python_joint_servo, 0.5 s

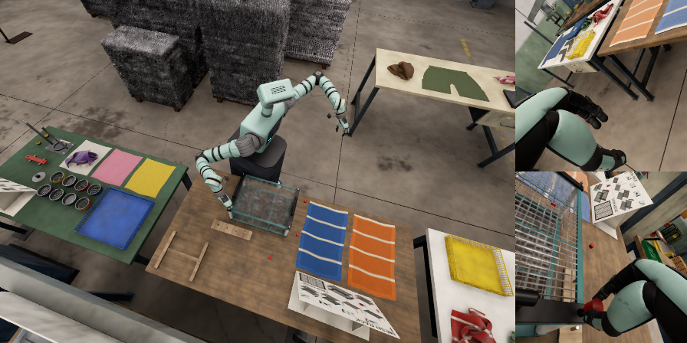R joints -50 28 77 135 110 -96 25, 107 -543 993, 0 0 -100, 93 -38 0, 4, tips 12 27 104, 13 51 105, 5 38 52. L joints 65 93 -51 122 98 -67 54, 472 293 1051, 0 0 -100, -96 28 0, 40, tips 13 -13 105, 18 -66 105, 4 -65 105. Torso joints 251. Base. Camera 462 -874 2125, -25 47 -85, 86 51 2
right.servo_j([-0.873, 0.491, 1.344, 2.350, 1.921, -1.681, 0.434])
right.gripper.move(0.004)
right.move_thumb(0.012, 0.027, 0.104)
right.move_index(0.013, 0.051, 0.105)
right.move_middle(0.005, 0.038, 0.052)
left.servo_j([1.141, 1.631, -0.890, 2.124, 1.719, -1.177, 0.950])
left.gripper.move(0.040)
left.move_thumb(0.013, -0.013, 0.105)
left.move_index(0.018, -0.066, 0.105)
left.move_middle(0.004, -0.065, 0.105)
torso.move(0.251)
base.move(0.000, 0.000, 0.000)

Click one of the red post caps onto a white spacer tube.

right.servo_j([-0.850, 0.466, 1.320, 2.348, 1.893, -1.683, 0.414])
right.gripper.move(0.000)
right.move_thumb(0.015, 0.044, 0.097)
right.move_index(0.016, 0.032, 0.097)
left.servo_j([1.143, 1.633, -0.888, 2.125, 1.722, -1.179, 0.950])
left.move_thumb(0.013, -0.012, 0.105)
torso.move(0.250)
